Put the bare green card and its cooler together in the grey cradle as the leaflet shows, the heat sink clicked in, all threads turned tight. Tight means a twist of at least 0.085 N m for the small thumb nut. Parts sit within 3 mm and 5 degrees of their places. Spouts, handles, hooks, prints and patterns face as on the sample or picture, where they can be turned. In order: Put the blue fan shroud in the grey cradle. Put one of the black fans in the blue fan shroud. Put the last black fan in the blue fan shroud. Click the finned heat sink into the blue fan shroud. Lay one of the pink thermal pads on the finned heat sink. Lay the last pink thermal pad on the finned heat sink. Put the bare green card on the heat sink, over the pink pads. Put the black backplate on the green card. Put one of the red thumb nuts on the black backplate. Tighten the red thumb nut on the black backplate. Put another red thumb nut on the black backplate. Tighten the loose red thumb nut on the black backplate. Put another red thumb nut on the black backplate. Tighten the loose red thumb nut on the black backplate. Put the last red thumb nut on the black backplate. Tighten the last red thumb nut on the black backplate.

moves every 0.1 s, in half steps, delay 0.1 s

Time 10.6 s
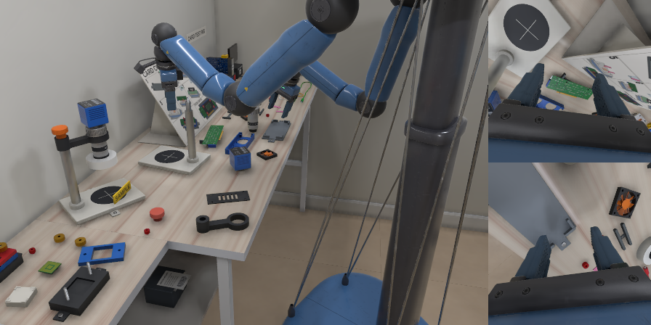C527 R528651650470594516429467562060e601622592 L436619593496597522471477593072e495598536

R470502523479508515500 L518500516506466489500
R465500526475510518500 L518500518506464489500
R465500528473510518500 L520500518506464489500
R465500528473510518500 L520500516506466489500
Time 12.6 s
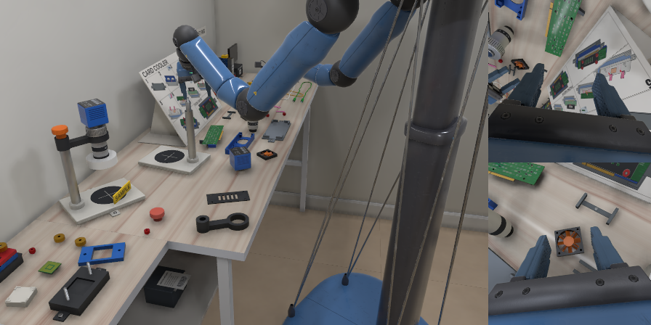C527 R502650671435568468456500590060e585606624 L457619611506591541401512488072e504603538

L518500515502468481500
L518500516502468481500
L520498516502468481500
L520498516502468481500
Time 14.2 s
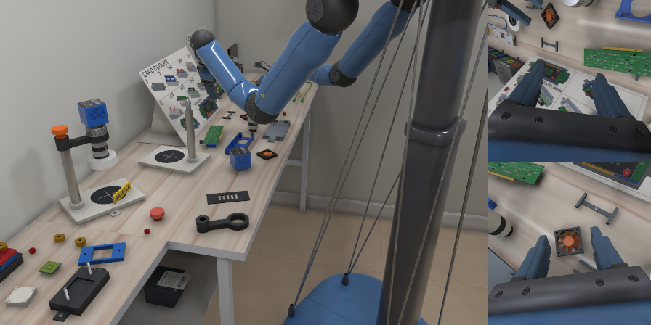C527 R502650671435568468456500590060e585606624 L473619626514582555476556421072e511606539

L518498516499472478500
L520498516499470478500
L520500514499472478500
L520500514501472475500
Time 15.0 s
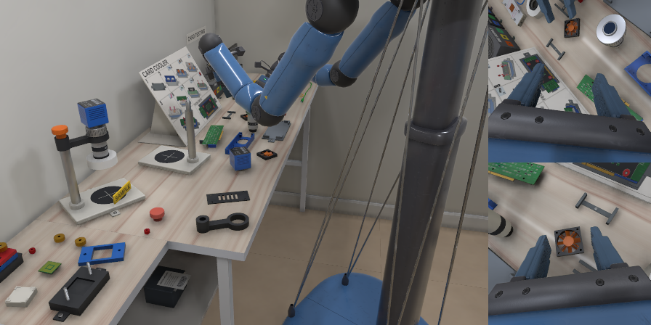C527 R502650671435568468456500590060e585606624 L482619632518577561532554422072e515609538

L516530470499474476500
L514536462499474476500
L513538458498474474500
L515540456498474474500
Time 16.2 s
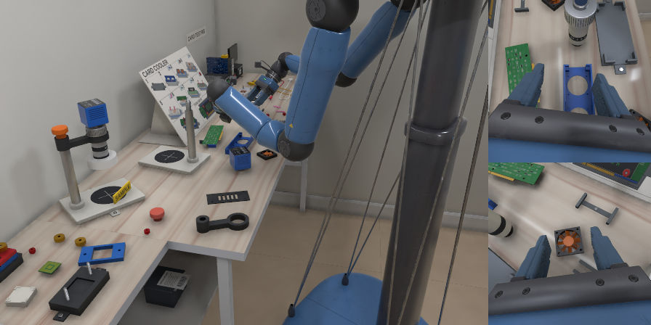C527 R502650671435568468456500590060e585606624 L491645606523568569591510460072e533623509

L509522475499488486500
L505514487498492490500
L503506493
hold
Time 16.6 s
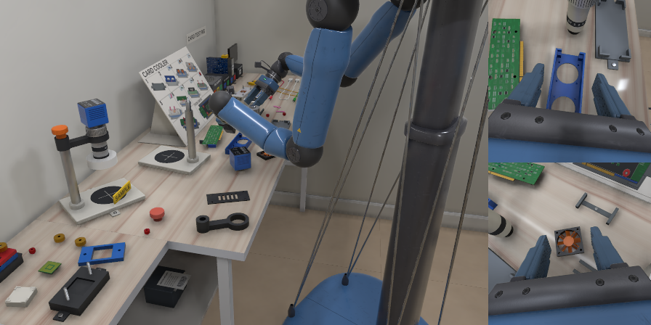C527 R502650671434568468456500590060e585606624 L493649601523567570595500468072e536624506

L500500500500500500500
hold
L500500500
L500506502
L500512502
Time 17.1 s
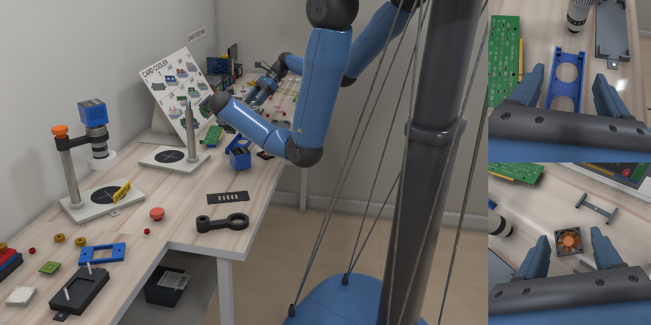C527 R502650671435568468456500590060e585606624 L493650601524567570595500468072e536624506

L501520504
L501526504
L500530502
L500530502
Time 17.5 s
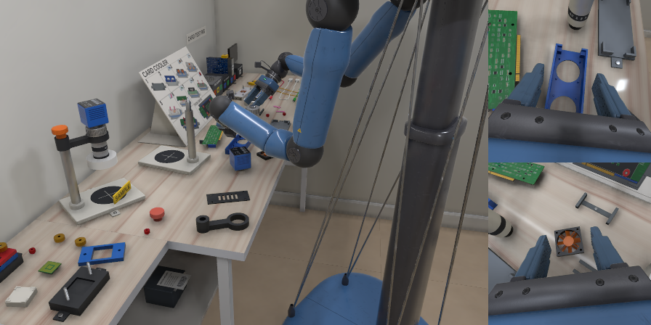C527 R502650671435568468456500590060e585606624 L493654602524567570595500468072e536624506

L500526500500498500500
L500520500
L502512500
L502506500
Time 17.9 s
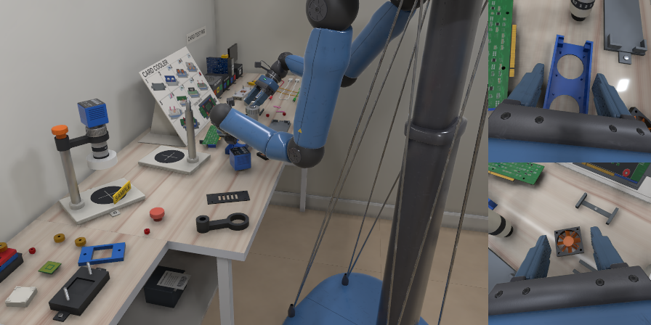C527 R502650671435568468456500590060e585606624 L493660602523567571595500469072e537624505

hold
hold
L500500500500500500481
hold
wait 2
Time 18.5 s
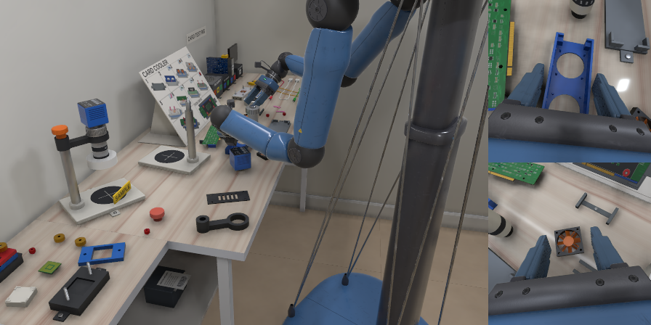C527 R502650671435568468456500590060e585606624 L493660602523567571595500469068e537624505

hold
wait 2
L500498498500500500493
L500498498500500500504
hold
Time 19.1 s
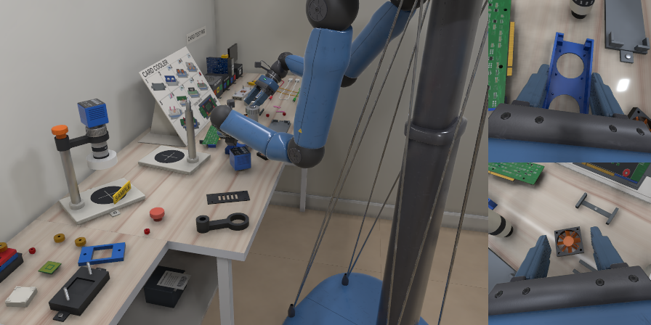C527 R502650671435568468456500590060e585606624 L493660602523567571595500469059e537624505

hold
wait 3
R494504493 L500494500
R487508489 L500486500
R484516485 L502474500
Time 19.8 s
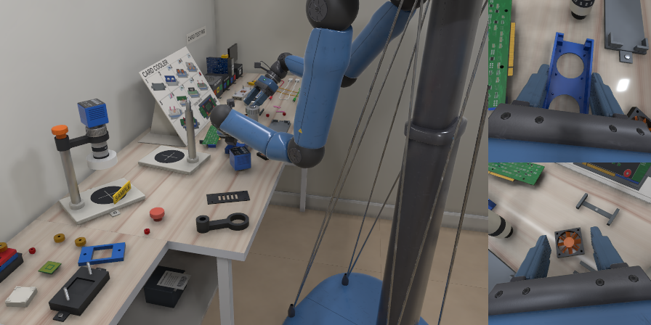C527 R501651670434568468456500590060e585606624 L493659602523567571595500469059e537624505

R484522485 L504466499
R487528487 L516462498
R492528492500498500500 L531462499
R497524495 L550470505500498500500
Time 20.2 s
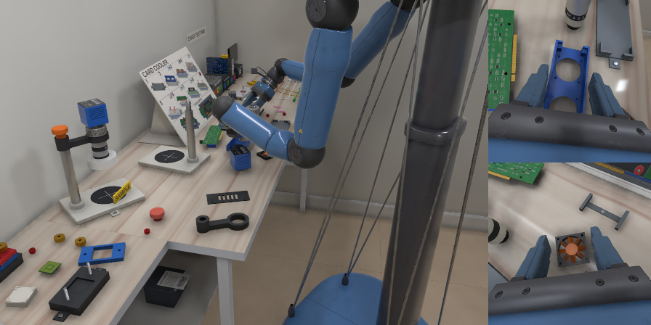C527 R498657667435568467455500589060e583606623 L496651602523567570595500469056e538624504

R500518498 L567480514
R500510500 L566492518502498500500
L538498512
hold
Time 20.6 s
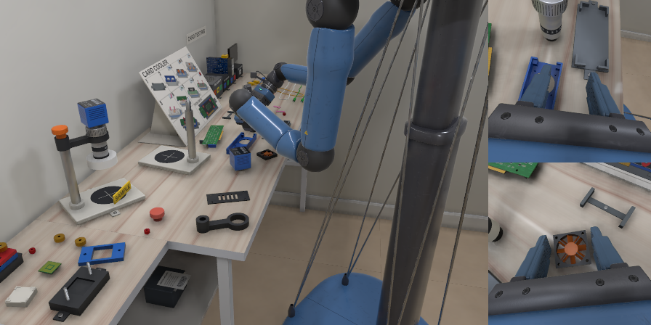C527 R498660667435568467455500589060e583605624 L509649605522567571596500471053e543624501

hold
L491500496500500500519
R500500500 L482500492500502500500
R500502500 L468500487
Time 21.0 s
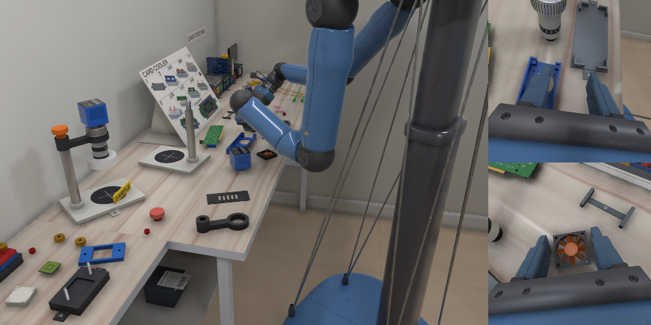C527 R497660667435568467455500589060e583605624 L506649604522567571595500470053e542624501

R500502500500500500483 L457500481500504500500
L452500478500504500500
L452500478498504500500
L464500484
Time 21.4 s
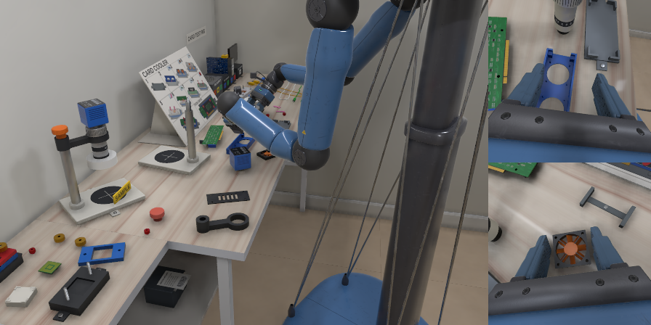C527 R497660667435568467455500589060e583605624 L496649600524567570595500467072e539624504

L477500489500502500500
L490500494
hold
R502500500500500500494
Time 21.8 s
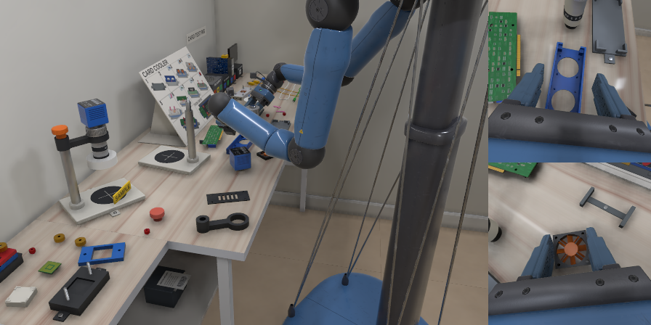C527 R497660667435568467455500589049e583605624 L493649598525567570594500467072e537624504

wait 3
L500504502
L501512506
L502520508
L502526510
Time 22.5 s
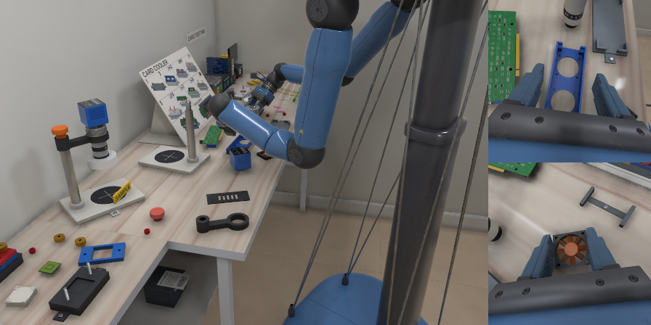C527 R498660667435568467455500589049e583605624 L494651599525567570594500466072e537624505

L505532511
L505532511
L504526507
L501520504
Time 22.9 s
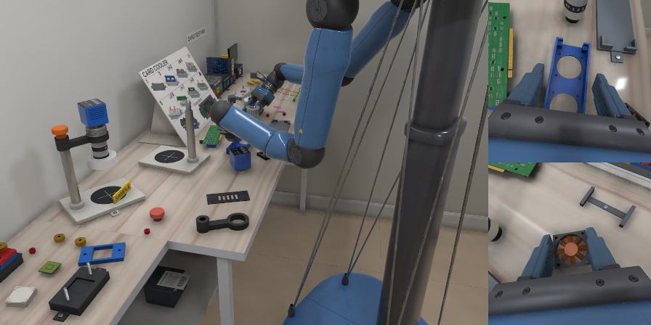C527 R498660667435568467455500589049e583605624 L494658601525567570594500466072e537624505

L500512502
L500504502
L500502500
hold
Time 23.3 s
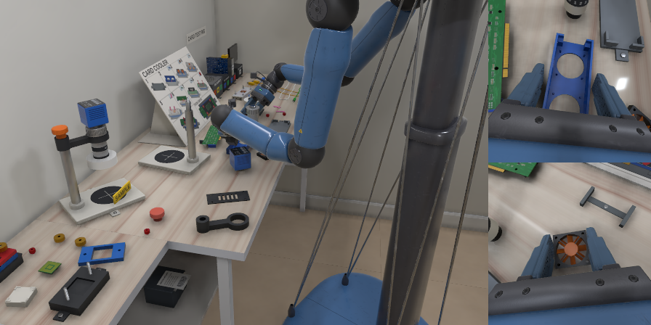C527 R498660667435568467455500589049e583605624 L494660602525567570594500467072e537624505

hold
L502500500500500500481
hold
hold
hold
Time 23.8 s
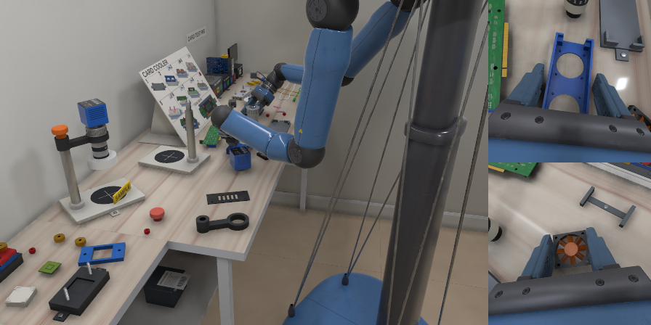C527 R498660667435568467455500589049e583605624 L495660602525567570594500467072e537624505

hold
hold
hold
L500500500500500500493
L500500500500500500504
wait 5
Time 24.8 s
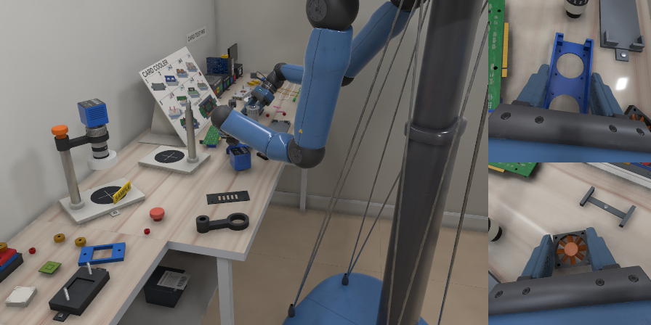C527 R498660667435568467455500589049e583605624 L494660602525567570594500466059e537624505

hold
L500494500
L500486500
L500476500
L502466500
L512462499
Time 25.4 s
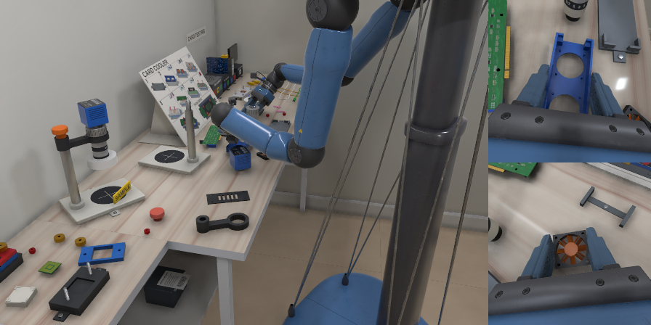C527 R498660667435568467455500589049e583605624 L495656602525567570594500467059e537624505

L526462498500498500500
L543470501
L559480507500498500500
L572492519500496500500
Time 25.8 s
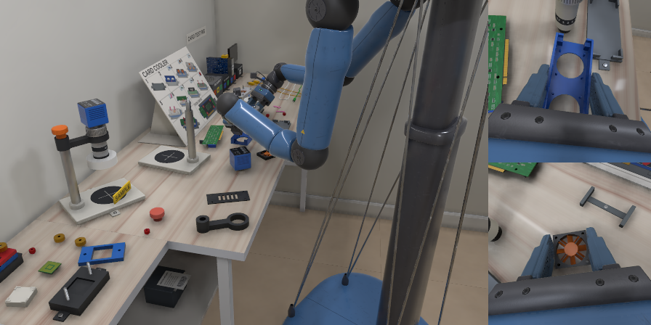C527 R497660667435568467455500589049e583605624 L504649602524567570595500468059e541624502

L576500530500494500500
L570508546
L558512557502496500500
L544514560
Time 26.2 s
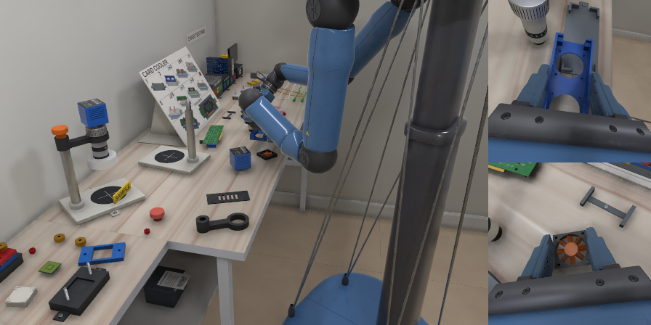C527 R498660667435568467455500589049e583605624 L519650612521567571596500472059e544624501

L533512556500498500500
L520508543
L510504526500498500500
L505502513
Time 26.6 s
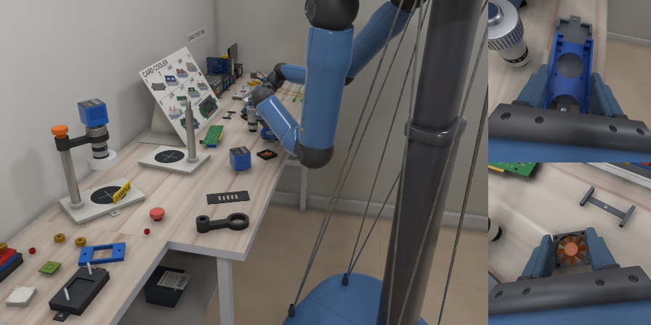C527 R498660667435568467455500589049e583605624 L524652622520567571596500473059e542624506

hold
hold
hold
L502498508
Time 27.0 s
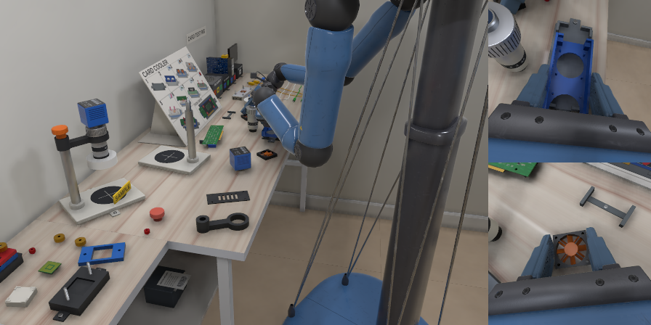C527 R498660667435568467455500589049e583605624 L524653622520567571596500473059e542624507

L506500517
L509502531
L511504541
L511506541
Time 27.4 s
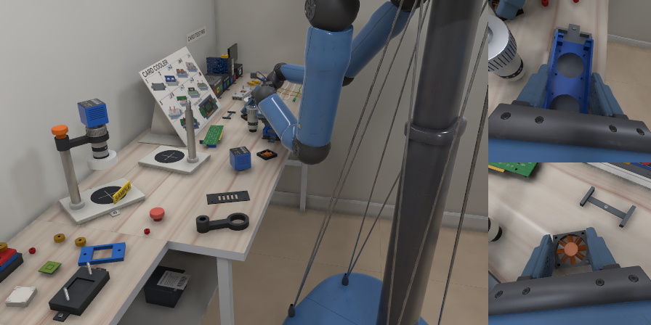C527 R498660667435568467455500589049e583605624 L526653629520567571596500473059e541623512

L512510534
L507514523
L503516512
L500514502
